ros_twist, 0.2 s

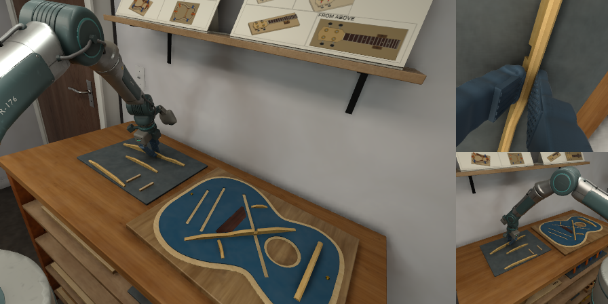R 722 279 26, 34 5 -94, 93 15 34, 9. Base. Camera 88 -383 548, 79 39 -47, 51 -85 14

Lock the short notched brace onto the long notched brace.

twist: {linear: {x: 0.000, y: 0.000, z: 0.000}, angular: {x: 0.00, y: 0.00, z: 0.00}}
gripper: {position: 0.008}
cmd_vel: {linear: {x: 0.000, y: 0.000}, angular: {z: 0.00}}
